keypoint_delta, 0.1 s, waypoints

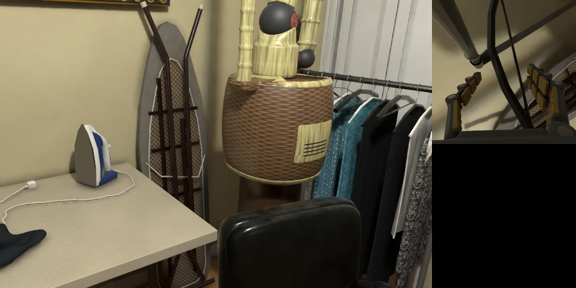R 250 267 1870, -44 38 81, -23 83 -51, 95. Camera 699, 1 32 95, 100 -4 0

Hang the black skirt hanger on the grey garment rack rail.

R510495490500500500500500500
